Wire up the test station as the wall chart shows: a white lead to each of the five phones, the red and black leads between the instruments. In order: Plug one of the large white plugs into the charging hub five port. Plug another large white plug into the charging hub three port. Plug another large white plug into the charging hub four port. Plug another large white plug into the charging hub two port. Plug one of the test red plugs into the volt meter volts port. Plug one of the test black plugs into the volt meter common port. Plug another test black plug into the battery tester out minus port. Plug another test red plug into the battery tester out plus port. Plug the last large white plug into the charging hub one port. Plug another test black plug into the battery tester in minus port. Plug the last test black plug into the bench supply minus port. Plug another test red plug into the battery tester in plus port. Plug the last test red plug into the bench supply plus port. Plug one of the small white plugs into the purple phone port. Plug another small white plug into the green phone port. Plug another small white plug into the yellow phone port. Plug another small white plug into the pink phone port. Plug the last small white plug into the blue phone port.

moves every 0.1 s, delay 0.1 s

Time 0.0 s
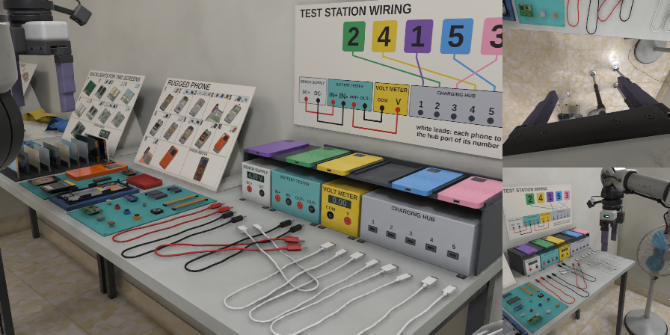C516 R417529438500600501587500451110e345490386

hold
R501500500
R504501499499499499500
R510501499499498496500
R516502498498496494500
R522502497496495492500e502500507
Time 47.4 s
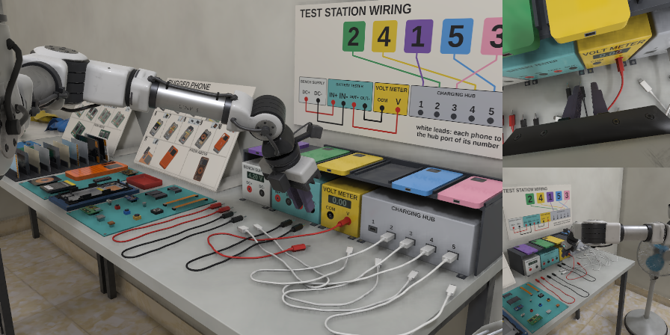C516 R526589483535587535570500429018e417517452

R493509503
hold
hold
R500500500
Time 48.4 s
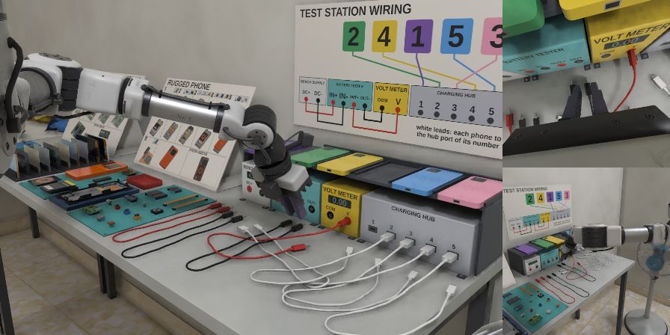C516 R524595484535586536570500429018e416521452

R500514501
R500511501e503502501
R500507500e503501500
R500503500
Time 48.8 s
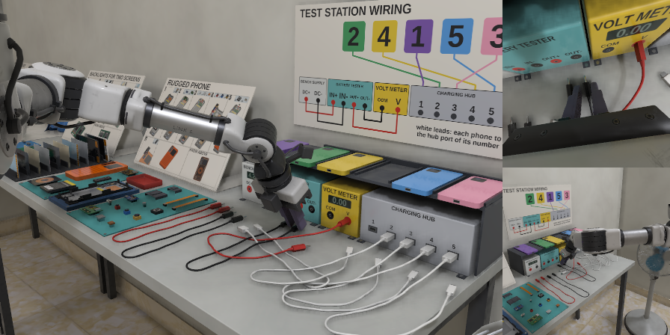C516 R524601484535586536570501429018e417523452

hold
hold
hold
R500500499500500500482
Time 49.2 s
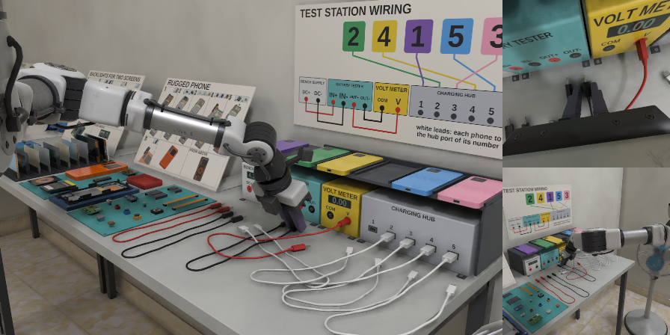C516 R524601484535586536570501429018e417524452

hold
R500500500
hold
hold
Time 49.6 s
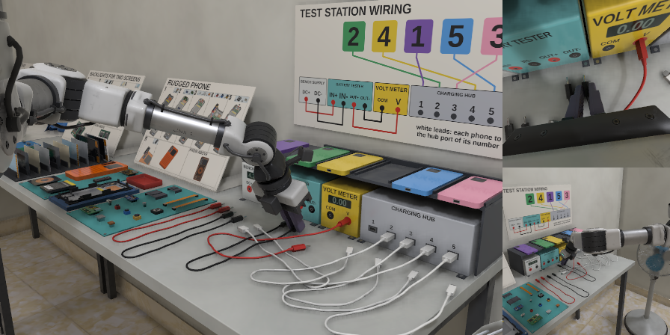C516 R524601484535586536570501429011e417524452

R500498500
R500494500
R501488499
R504484498
R509480496
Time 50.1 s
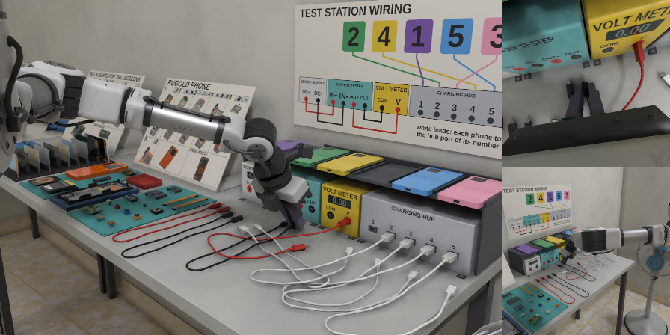C516 R524597483536586536570500429011e417522452

R514479494500501500500e512487501
R518486491
R520496491500501500500
R517506494500501500500
